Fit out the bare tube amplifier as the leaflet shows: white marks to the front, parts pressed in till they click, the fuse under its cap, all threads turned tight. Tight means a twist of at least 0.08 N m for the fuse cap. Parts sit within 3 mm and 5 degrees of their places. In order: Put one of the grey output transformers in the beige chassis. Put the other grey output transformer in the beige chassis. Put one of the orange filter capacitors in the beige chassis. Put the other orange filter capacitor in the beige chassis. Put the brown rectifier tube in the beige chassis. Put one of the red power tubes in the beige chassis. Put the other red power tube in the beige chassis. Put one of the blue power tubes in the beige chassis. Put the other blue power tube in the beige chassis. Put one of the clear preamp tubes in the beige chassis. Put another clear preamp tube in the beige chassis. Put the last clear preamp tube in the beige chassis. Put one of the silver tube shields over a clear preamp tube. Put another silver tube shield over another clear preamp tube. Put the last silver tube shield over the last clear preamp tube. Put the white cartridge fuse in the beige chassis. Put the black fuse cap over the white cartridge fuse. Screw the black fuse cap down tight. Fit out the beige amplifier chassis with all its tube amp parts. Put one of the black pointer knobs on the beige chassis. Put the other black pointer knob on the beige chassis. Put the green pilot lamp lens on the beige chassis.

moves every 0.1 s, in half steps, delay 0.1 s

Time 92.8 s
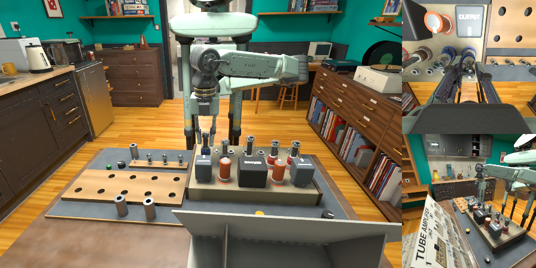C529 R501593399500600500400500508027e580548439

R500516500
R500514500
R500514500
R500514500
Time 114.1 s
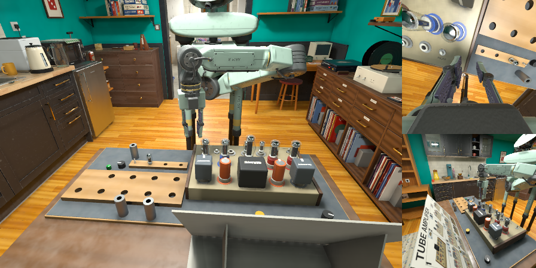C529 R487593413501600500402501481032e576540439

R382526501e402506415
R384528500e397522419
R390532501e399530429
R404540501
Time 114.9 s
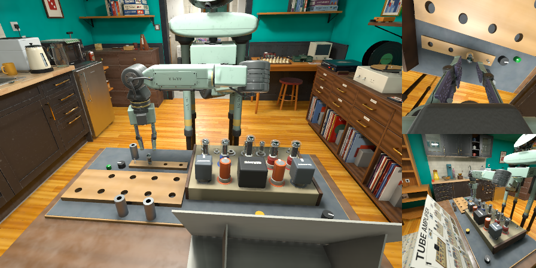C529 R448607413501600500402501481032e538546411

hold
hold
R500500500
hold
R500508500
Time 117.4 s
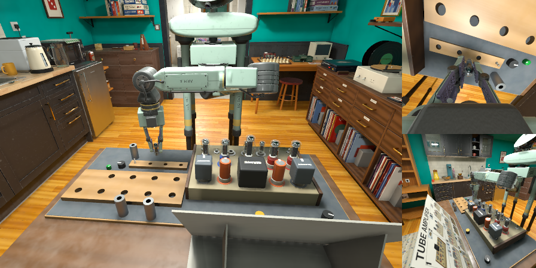C529 R458607413499600499402499481019e546548413

R616460500
R619466501
R620470500
R623474500
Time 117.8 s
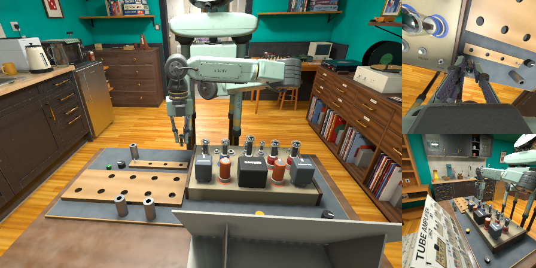C529 R482598413499600499402499481019e568549427

R625480499e586502607
R625486499e577496615
R620492500e564494616
R603504499e546494603
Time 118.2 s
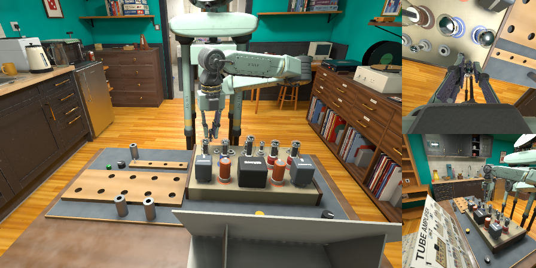C529 R509594414499600500402499481019e587551449

R582516498e531508575
R554522499
R526524500
R507518500
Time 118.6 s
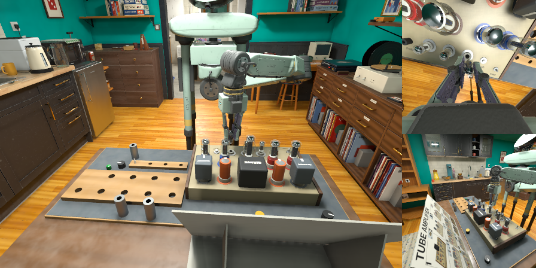C529 R524598414500600500402500481019e595553466

hold
R500502500
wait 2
R501512502
R501524502497500499500
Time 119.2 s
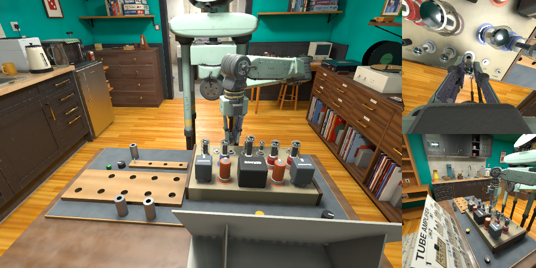C529 R524599414500600500402500481019e595555467

R501528502
R500520500
R500516500
R500516500
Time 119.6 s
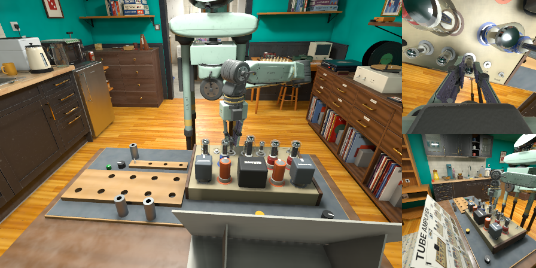C529 R525604414500600499402500481019e596557468

R500516500
R500516500
R500512500
R500514500
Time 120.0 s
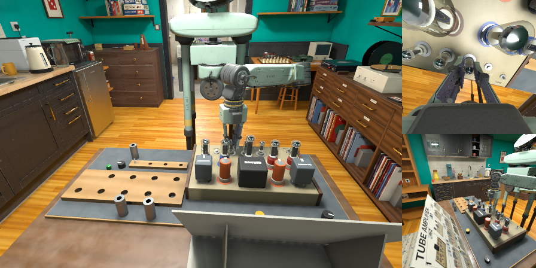C529 R525607414500600498402500481019e596559468

R500516500
hold
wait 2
R500506500
R500498500
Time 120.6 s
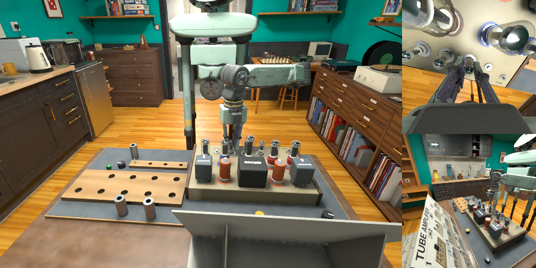C529 R524607414500600498402500481019e596559467

hold
R501496502
hold
hold
R500500500
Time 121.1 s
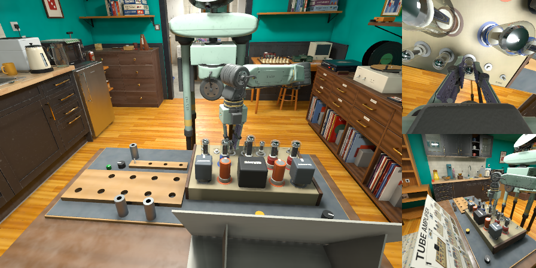C529 R524607414500600499402500481019e596559468

hold
hold
hold
R500500500500500500513
hold
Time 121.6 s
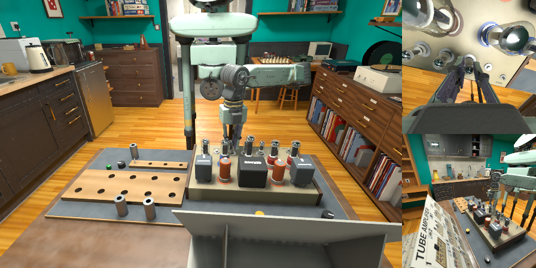C529 R524607414500600499402500481019e596559467

hold
hold
hold
hold
R500492500
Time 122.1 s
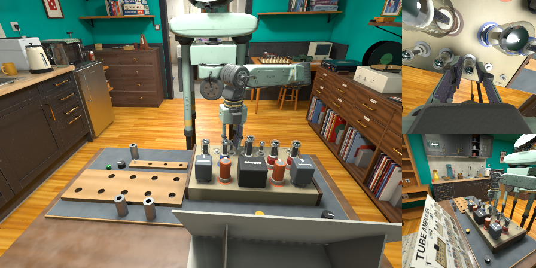C529 R524607414500600499402500481032e596559467

R500474500
R499452498
R494428494502500499500
R482420483
